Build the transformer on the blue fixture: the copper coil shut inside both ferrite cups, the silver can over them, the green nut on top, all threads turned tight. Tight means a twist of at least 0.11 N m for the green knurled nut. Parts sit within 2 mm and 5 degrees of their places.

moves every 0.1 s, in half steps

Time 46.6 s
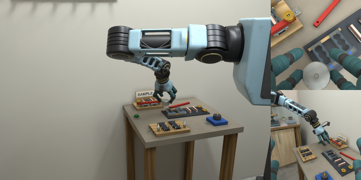C517 R644539471403507522522500598112t519434631i519566631m481566631r481434631e726560392 L541593514521585549591501459036t519526631i519474631m481473632r481528632e489517429

L640498450498548498500m500503499r500496500
L638498450500548498500
L638498450500548500500r500495499
L638498450500548500500m500504499
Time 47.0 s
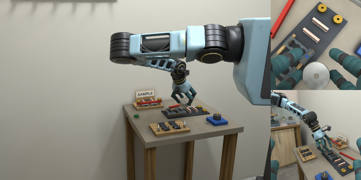C517 R644539471403507522522500598112t519434631i519566631m481566631r481434631e726560392 L564593507533585541577501436036t519526631i519474631m481473631r481528632e490521435

L638498450500548500500r500495499
L636498450500548498500r500495499e533544568
L632500451500544498500r500494499
L625500455500536498500
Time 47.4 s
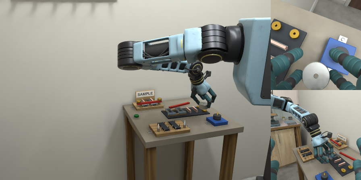C517 R645539471403507522522500597112t519434631i519566631m481566631r481434631e726560392 L586593499543585531558501419036t519526631i519474631m481473631r481527632e495529446

L605504461500526500500
L578510470m500505498r500494498
L548512481
Lr500494498
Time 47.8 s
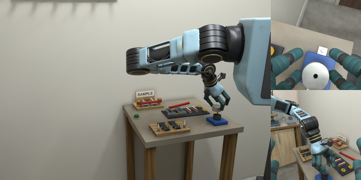C517 R645539471403507522522500597112t519434631i519566631m481566631r481434631e726560392 L599595494545585527551501414036t519526631i519474631m481473631r481527631e502536455

Lm500506499
hold
Lr500494499
hold
Lm500507499
L500502496r500493499
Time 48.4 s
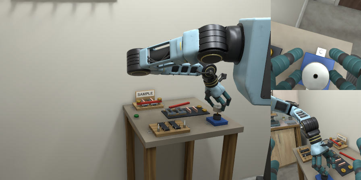C517 R645539471403507522522500598112t519434631i519566631m481566631r481434631e726560392 L599595494545585527551500414036t519526631i519474631m481473631r481527631e503537455

L500506496m500507499
L500512496m500507499
L500518498
L500526498m500508499
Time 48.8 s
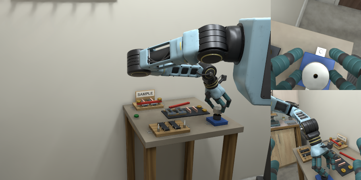C517 R645539471403507522522500597112t519434631i519566631m481566631r481434631e726560392 L600598494545585527551500414036t519526631i519474631m481473631r481527631e503538455

L500532498
L498536498
L498536498r500492498
L500530498
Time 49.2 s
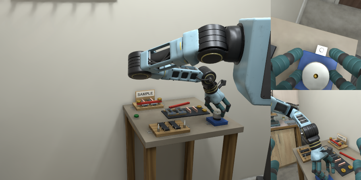C517 R645539471403507522522500597112t519434631i519566631m481566631r481434631e726560392 L600604494545585527551500414036t519526631i519474631m481473631r481527631e504540455

L500520498m500508498
hold
hold
Lm500509498r500492498
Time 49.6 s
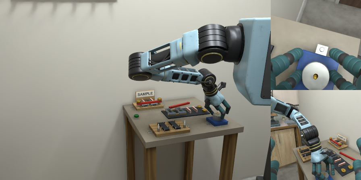C517 R645539471403507522522500598112t519434631i519566631m481566631r481434631e726560392 L600606494545585527551500414036t519526631i519474631m481473631r481527631e504541455

L498500498
hold
Lr500491498
hold
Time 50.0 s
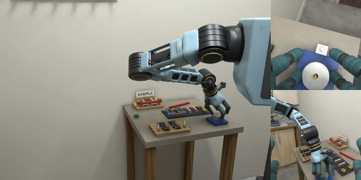C517 R645539471403507522522500598112t519434631i519566631m481566631r481434631e726560392 L600606494545585527551500414036t519526631i519474631m481473631r481527631e504541455

Lt500502500i500498500m500507498r500493499
L500498498t500506500i500494500m500503498r500498499
L500496498t500505500m500502498
Lm500501499r500499499
L500494498m500501499r500499499
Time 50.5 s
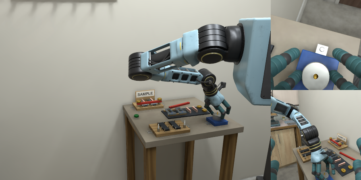C517 R645539471403507522522500598112t519434631i519566631m481566631r481434631e726560392 L600605494545585527551500414046t519531631i519469631m481472630r481527631e504541455

L498480498m500500499r500500499
L496462498m500499500r500501500
L480446502500496500500m500499500r500501500
L455436509500490500500m500497501r500503501
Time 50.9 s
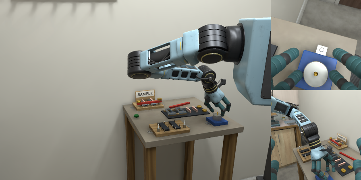C517 R645539471403507522522500598112t519434631i519566631m481566631r481434631e726560392 L599601494545585527551500414047t519531631i519469631m481472630r481528630e503539454

L422444516500478500500m500497501
L393462521500468500500
L377480525500460500500r500502500
L369492527500456500500
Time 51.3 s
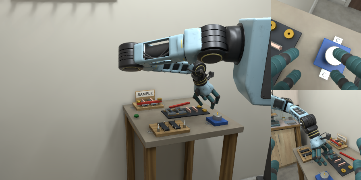C517 R645539471403507522522500598112t519434631i519566631m481566631r481434631e726560392 L583593498541585534564500423047t519531631i519469631m481469631r481531631e495529445

L367496526500454500500m500499500
L365498526500454500500
L364498528500454500500
L364500528500454500500
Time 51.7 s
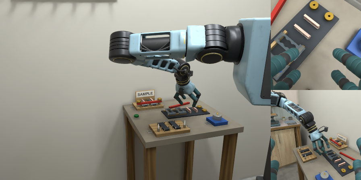C517 R645539471403507522522500598112t519434631i519566631m481566631r481434631e726560392 L561593502531585543582500442047t519531631i519469631m481469631r481532631e489519432

L367500526500454502500
L367498526500454502500
L367498526500454502500
L365498526500454502500e498482466
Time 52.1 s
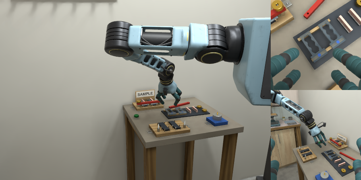C517 R644539471403507522522500598112t519434631i519566631m481566631r481434631e726560392 L539593507519585549594499465047t519531631i519469631m481469631r481532631e488513424

L365498526502454502500
L367498524502454500500
L369508523502456500500
L373522523500456502500
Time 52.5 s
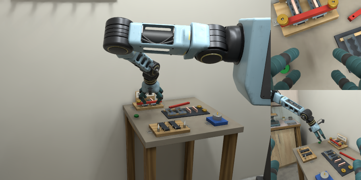C517 R644539471403507522522500598112t519434631i519566631m481566631r481434631e726560392 L516593512506585553600499490047t519531631i519469631m481469631r481532631e488511420

L391546519500462502500
L418568514500472502500
L451572507500484502500
L476564501500492502500
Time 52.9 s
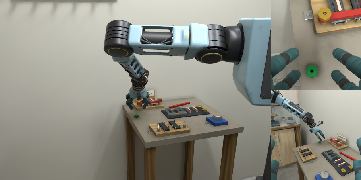C517 R644539471403507522522500597112t519434631i519566631m481566631r481434631e726560392 L500603515496585553600500508047t519531631i519469631m481469631r481532631e488514424

L492542499
L500522498
hold
hold
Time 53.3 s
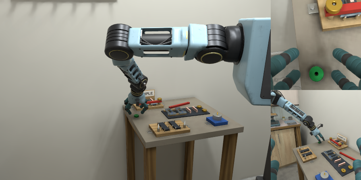C517 R644539471403507522522500597112t519434631i519566631m481566631r481434631e726560392 L499608515495585552600500510047t519531631i519469631m481469631r481532631e488516426

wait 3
L502498498
L504498498
hold
hold
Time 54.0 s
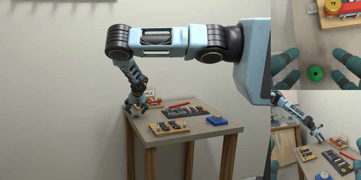C517 R644539471403507522522500598112t519434631i519566631m481566631r481434631e726560392 L500608515495585552600500510047t519531631i519469631m481469631r481532631e488516426

hold
L500506498
L500516498
L498520498
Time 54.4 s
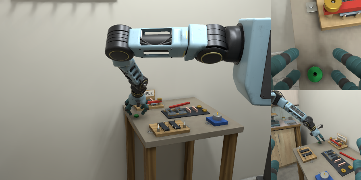C517 R644539471403507522522500597112t519434631i519566631m481566631r481434631e726560392 L500610515495585552600500509047t519531631i519469631m481469631r481532631e488516427

L498518498
hold
hold
L502500498
hold
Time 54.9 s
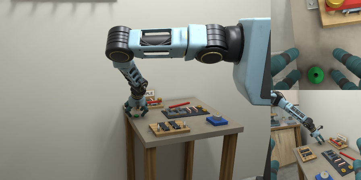C517 R644539471403507522522500598112t519434631i519566631m481566631r481434631e726560392 L500612515495585552600500510047t519531631i519469631m481469631r481532631e488517428

hold
hold
Lt500488500i500512500m500512500r500488500
hold
Lt500489500i500512500m500512500r500488500
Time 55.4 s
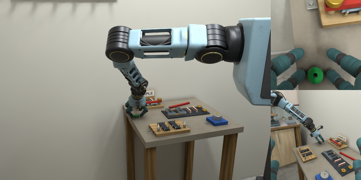C517 R644539471403507522522500598112t519434631i519566631m481566631r481434631e726560392 L500612515495585552600500510027t519521631i519478631m481478631r481523631e488517428

Lt500494498i500510497m500510497r500490497
Lt500485494i500522491m500522491r500478491
Lt500479491i500530485m500530485r500469485
L500488498t500485494i500521490m500526488r500473488
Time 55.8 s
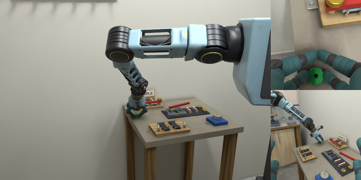C517 R644539471403507522522500598112t519434631i519566631m481566631r481434631e726560392 L500612515495585552600500510000t519507626i519496625m481483630r481517630e488517428

L502470498t500510504i500487506m500499501r500500501
L508444497502504500500t500511505i500485506m500499502
L521418494500510500500t500510504r500500501
L545408489500520500500
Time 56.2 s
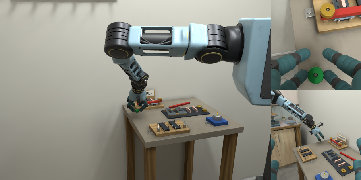C517 R644539471403507522522500598112t519434631i519566631m481566631r481434631e726560392 L501603515496585553600500507018t519518631i519483630m481481632r481519631e488514425

L574418482500530500500t500501500i500498501m500502500r500498500
L601440478500540500500
L619466474500544498500r500497500
L627484473500546498500m500503499
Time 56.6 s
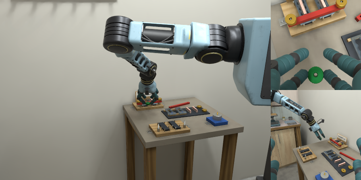C517 R644539471403507522522500598112t519434631i519566631m481566631r481434631e726560392 L517593512507585552599501485019t519518631i519482631m481481632r481519632e488510421

L632494471500546498500
L632498469500546498500r500497499
L632500469500546500500m500503499
L632500469500546500500r500496499
